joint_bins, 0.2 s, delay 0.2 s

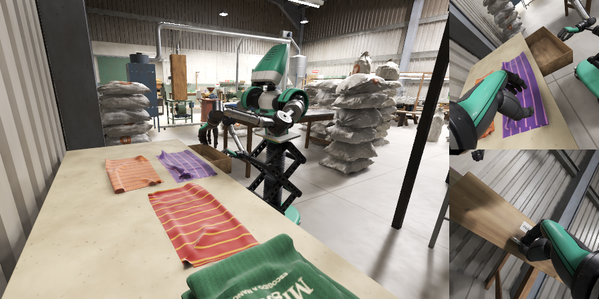R joints 32 54 -113 101 -84 -103 135, 314 -220 710, 89 0 -46, 46 1 89, 0, tips 15 43 123, 21 51 126, 5 48 123, -12 53 121, -27 55 109. L joints 79 33 -46 57 97 -97 -63, 590 205 971, -10 -5 -99, -8 100 -4, 46, tips 15 -16 125, 21 -77 126, 4 -77 125, -13 -77 121, -27 -79 109. Torso joints 230. Base. Camera 1054 1174 1268, -46 -84 -29, -88 48 1

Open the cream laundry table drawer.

116 130 138 128 121 130 127 0 128 128 128 128 128 128 128 128 128 128 128 128 128 128 128 127 128 128 128 128 128 128 122 128 128 128 128 128 128 128 128 128 128 128 128 128 128 128 129 128 128 128
